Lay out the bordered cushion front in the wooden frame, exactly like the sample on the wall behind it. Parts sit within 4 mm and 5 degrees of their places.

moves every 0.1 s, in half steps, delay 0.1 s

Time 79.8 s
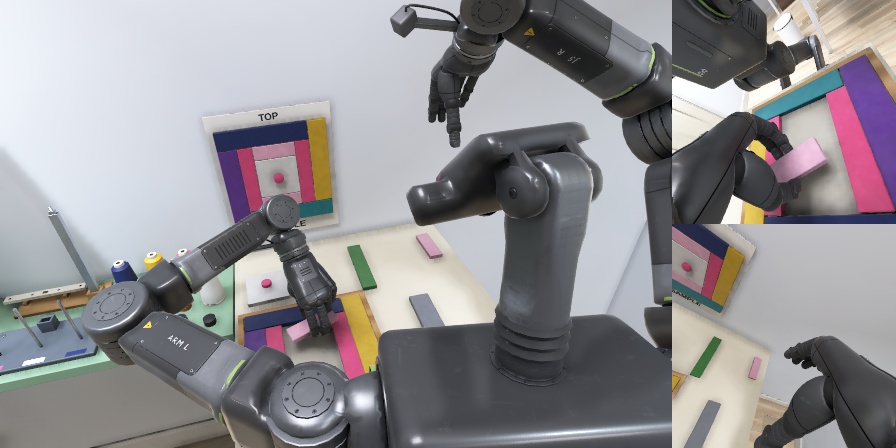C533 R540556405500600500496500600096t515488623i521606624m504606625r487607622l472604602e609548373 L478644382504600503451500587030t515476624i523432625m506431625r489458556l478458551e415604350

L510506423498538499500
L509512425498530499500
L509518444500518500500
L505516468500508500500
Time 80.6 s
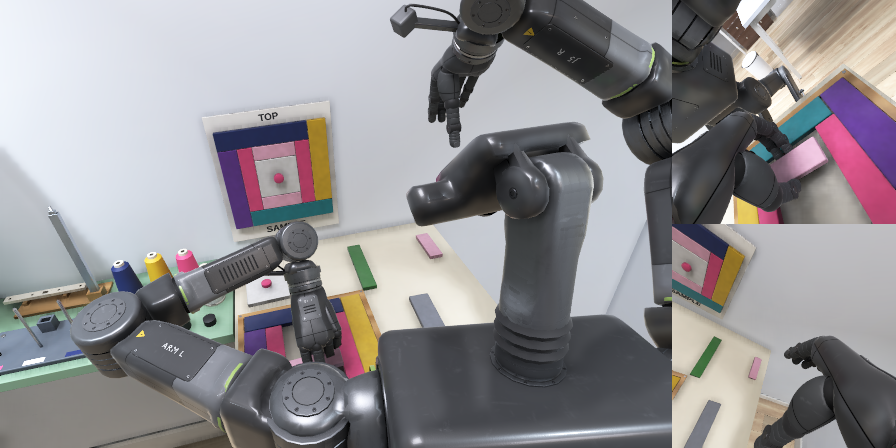C533 R540556405500600500496500600096t515488623i521606624m504606625r487607622l472604602e609548373 L480648364506600501478500597030t515476624i523432625m506431625r489458556l478458551e413606346

hold
L501502498
L501506498
L501510496
L501510498
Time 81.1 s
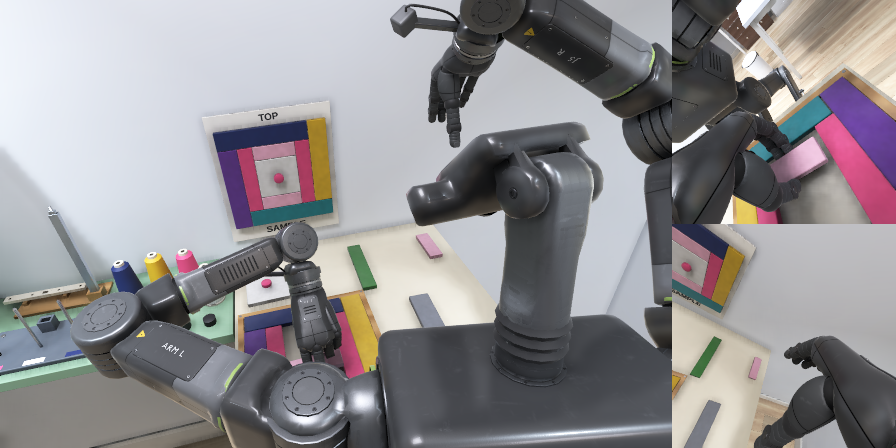C533 R540556404500600500496500600096t515488623i521606624m504606625r487607622l472604602e609548373 L480649364506600501478500597030t515476624i523432625m506431625r489458556l478458551e413606346

L499510497
L499508497
L501510498501500503500
L503510499501500504500
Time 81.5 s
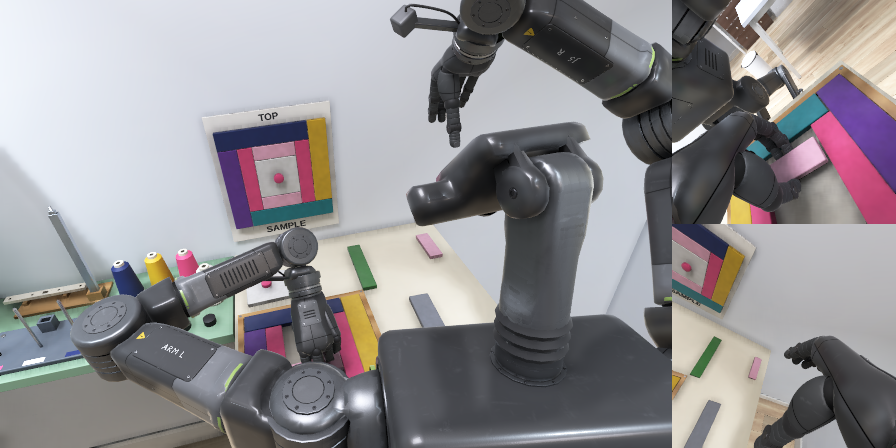C533 R540556405500600500496500600096t515488623i521606624m504606625r487607622l472604602e609548373 L480652364506600501478500597030t515476624i523432625m506431625r489458556l478458551e413607346

L504510499499500508500e506496513
L504508499499500508500
L504504499500500506500
hold
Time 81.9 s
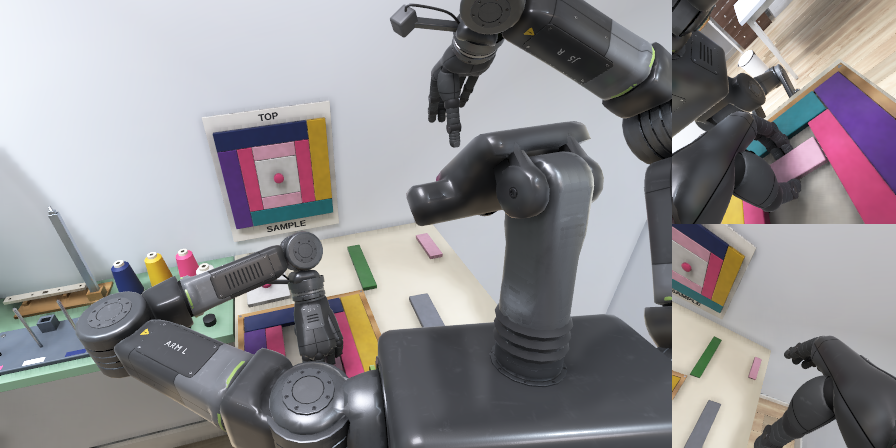C533 R540556404500600500496500600096t515488623i521606624m504606625r487607622l472604602e609548373 L480654364502600501478499597030t515476624i523432625m506431625r489458556l478458551e414607348

hold
L501498498496500499500t501491498i500504499m500504499
L501498498494500498500t500497500i500501500m500501500
L503496499494500500500t500501500i500499500m500499500
